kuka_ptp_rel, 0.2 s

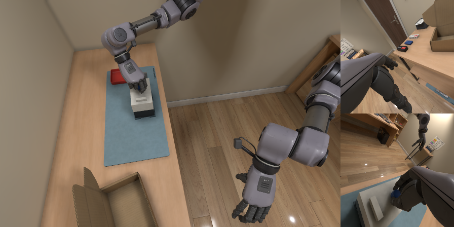R joints 21 28 70 63 -93 -89, 475 -393 152, 1 -1 -100, 14 99 -1, 17, tips 16 31 124, 22 64 125, 5 63 125, -12 43 56, -28 40 51. L joints 17 -3 82 161 60 -149, 599 164 162, 10 -3 -99, -90 -43 -7, 96, tips 15 12 123, 26 -105 124, 5 -106 125, -16 -106 122, -40 -102 103. Torso joints 777. Base. Camera 782 39 749, -41 -33 -85, -63 77 0

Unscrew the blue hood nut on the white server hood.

R: PTP_REL {A1 10.68, A2 -5.20, A3 -15.49, A4 -12.97, A5 -11.44, A6 -26.86}
R: GRIP(2.8)
L: PTP_REL {A1 -0.05, A2 -0.01, A3 0.04, A4 0.00, A5 0.01, A6 0.00}
